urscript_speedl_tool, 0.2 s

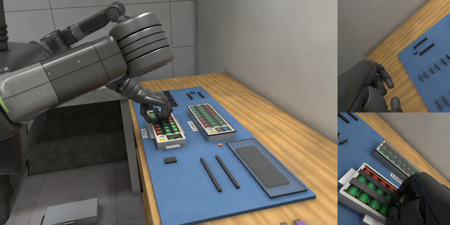R -48 376 756, 14 99 -1, 97 -14 20, 1, tips 17 35 106, 18 58 108, 7 43 69, -10 41 61, -21 40 55. L -112 244 1124, 0 100 0, -98 0 -17, 8, tips 17 -30 106, 18 -64 108, 7 -43 74, -9 -40 66, -22 -39 59. Base. Camera 407, -2 41 91, 100 5 0

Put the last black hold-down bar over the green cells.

speedl(in_tool([0.008, -0.001, 0.004, 0.00, 0.00, 0.00]), a=5) # right
rq_move(255) # right
set_thumb([0.000, 0.000, 0.000]) # right
set_index([0.004, -0.004, -0.005]) # right
set_middle([0.000, 0.003, -0.005]) # right
set_ring([0.000, 0.000, 0.000]) # right
set_little([0.000, 0.000, 0.000]) # right
speedl(in_tool([0.000, 0.000, 0.000, 0.00, 0.00, 0.00]), a=5) # left
rq_move(234) # left
set_thumb([0.000, 0.000, 0.000]) # left
set_index([0.000, 0.000, 0.000]) # left
set_middle([0.000, 0.000, 0.000]) # left
set_ring([0.000, 0.000, 0.000]) # left
set_little([0.000, 0.000, 0.000]) # left
set_base([0.000, 0.000, 0.00])
